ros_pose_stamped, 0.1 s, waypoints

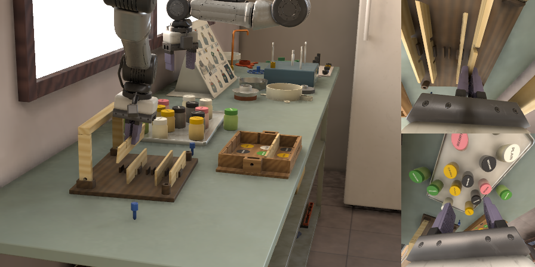R 280 -160 198, 0 0 -100, -47 -88 0, 59. L 134 277 97, 11 4 -99, 93 36 12, 5. Base. Camera -806 1523 539, 50 -83 -27, -85 -52 2
right_pose: {position: {x: 0.2803, y: -0.1596, z: 0.1985}, orientation: {x: 0.970, y: -0.242, z: 0.002, w: 0.001}}
right_gripper: {position: 0.0590}
left_pose: {position: {x: 0.1341, y: 0.2767, z: 0.0968}, orientation: {x: 0.565, y: 0.823, z: 0.049, w: 0.034}}
left_gripper: {position: 0.0049}
base: {forward: 0.0000, left: 0.0000, turn_left: 0.000}

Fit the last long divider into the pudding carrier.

right_pose: {position: {x: 0.2801, y: -0.1600, z: 0.1983}, orientation: {x: 0.970, y: -0.242, z: 0.002, w: 0.002}}
left_pose: {position: {x: 0.0876, y: 0.2021, z: 0.1004}, orientation: {x: 0.564, y: 0.823, z: 0.049, w: 0.034}}
left_gripper: {position: 0.0000}
